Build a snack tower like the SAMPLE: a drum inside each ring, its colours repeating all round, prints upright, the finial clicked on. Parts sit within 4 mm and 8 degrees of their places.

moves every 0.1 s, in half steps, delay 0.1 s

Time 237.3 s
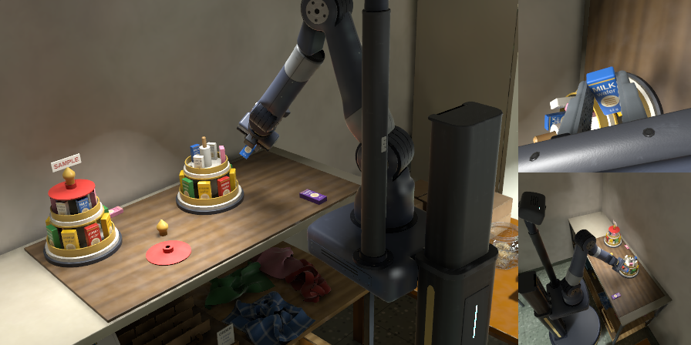C524 R486669686481564574576558469027e535560617

R443484489530444465500
R443484489532444464500
R441488488534446464500
R441492488535446467500
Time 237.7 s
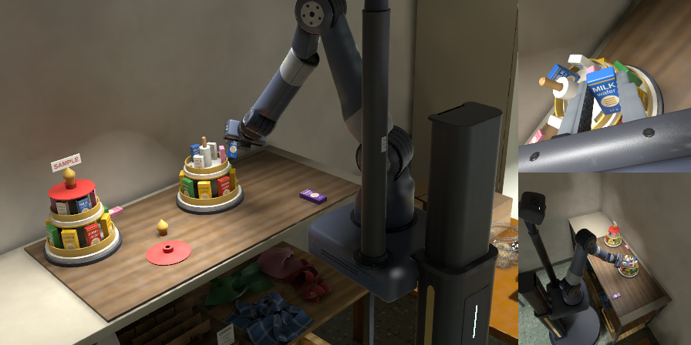C524 R471666683463554576592530524027e532561617

R443496489537448469500
R449502489534454471500
R463506491527466479500
R478506495516478488500
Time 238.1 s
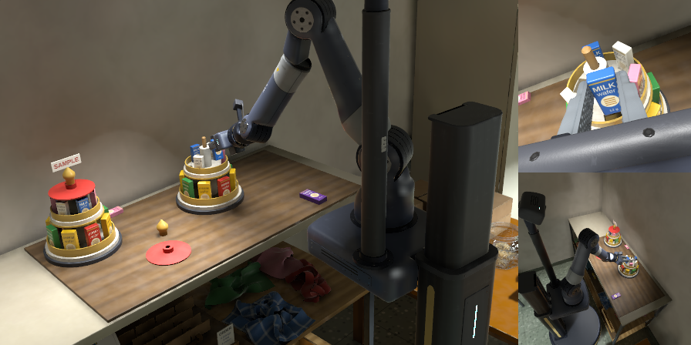C524 R460666681449546572582501558027e526564619

R492504498508488494500
hold
hold
hold
